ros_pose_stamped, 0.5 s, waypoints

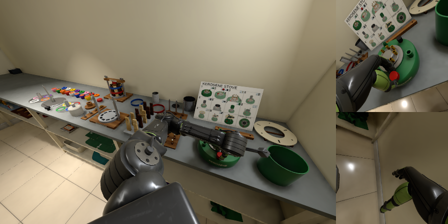R 224 -325 511, -10 -20 -97, 99 7 -12, 96, tips 15 -12 123, 21 106 124, 4 106 125, -13 107 122, -28 104 102. L 431 284 945, 0 0 -100, -66 -75 0, 24, tips 15 -27 124, 24 -67 125, 6 -67 125, -10 -40 63, -21 -39 57. Base. Head 66 35. Camera 56 82 1437, 33 75 -57, 92 -40 0
right_pose: {position: {x: 0.2242, y: -0.3246, z: 0.5109}, orientation: {x: 0.672, y: 0.732, z: -0.109, w: 0.031}}
right_gripper: {position: 0.0960}
right_thumb: {thumb_x: 0.0150, thumb_y: -0.0121, thumb_z: 0.1231}
right_index: {index_x: 0.0211, index_y: 0.1057, index_z: 0.1242}
right_middle: {middle_x: 0.0040, middle_y: 0.1064, middle_z: 0.1253}
right_ring: {ring_x: -0.0125, ring_y: 0.1067, ring_z: 0.1216}
right_little: {little_x: -0.0282, little_y: 0.1044, little_z: 0.1022}
left_pose: {position: {x: 0.4309, y: 0.2836, z: 0.9449}, orientation: {x: 0.935, y: -0.353, z: 0.000, w: 0.001}}
left_gripper: {position: 0.0244}
left_thumb: {thumb_x: 0.0152, thumb_y: -0.0274, thumb_z: 0.1241}
left_index: {index_x: 0.0239, index_y: -0.0665, index_z: 0.1255}
left_middle: {middle_x: 0.0059, middle_y: -0.0671, middle_z: 0.1253}
left_ring: {ring_x: -0.0098, ring_y: -0.0400, ring_z: 0.0633}
left_little: {little_x: -0.0212, little_y: -0.0395, little_z: 0.0571}
base: {forward: 0.0000, left: 0.0000, turn_left: 0.000}
head: {pan: 1.157, tilt: 0.610}

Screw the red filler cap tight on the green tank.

right_pose: {position: {x: 0.2242, y: -0.3249, z: 0.5107}, orientation: {x: 0.672, y: 0.732, z: -0.109, w: 0.031}}
right_thumb: {thumb_x: 0.0149, thumb_y: -0.0120, thumb_z: 0.1231}
right_index: {index_x: 0.0211, index_y: 0.1056, index_z: 0.1243}
right_ring: {ring_x: -0.0126, ring_y: 0.1067, ring_z: 0.1216}
left_pose: {position: {x: 0.4301, y: 0.2850, z: 0.9449}, orientation: {x: 0.793, y: -0.610, z: 0.002, w: -0.003}}
left_gripper: {position: 0.0088}
left_thumb: {thumb_x: 0.0172, thumb_y: -0.0511, thumb_z: 0.1162}
left_index: {index_x: 0.0219, index_y: -0.0525, index_z: 0.1216}
left_middle: {middle_x: 0.0055, middle_y: -0.0533, middle_z: 0.1204}
left_ring: {ring_x: -0.0097, ring_y: -0.0400, ring_z: 0.0587}
left_little: {little_x: -0.0209, little_y: -0.0396, little_z: 0.0544}
base: {forward: 0.0001, left: -0.0001, turn_left: 0.000}
